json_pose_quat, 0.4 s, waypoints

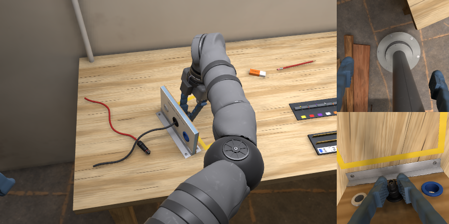R 610 -458 926, -10 19 -98, -89 -45 0, 15. L 339 -26 1138, 0 0 -100, -44 -90 0, 124. Camera 96 -380 1638, 60 -3 -80, -4 -100 0
{"right": {"position": [0.610, -0.458, 0.926], "rotation": [0.054, -0.847, 0.521, 0.090], "gripper": 0.015}, "left": {"position": [0.339, -0.026, 1.138], "rotation": [0.001, 0.974, -0.228, 0.000], "gripper": 0.124}}

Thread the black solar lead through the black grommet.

{"right": {"position": [0.616, -0.468, 0.924], "gripper": 0.000}}
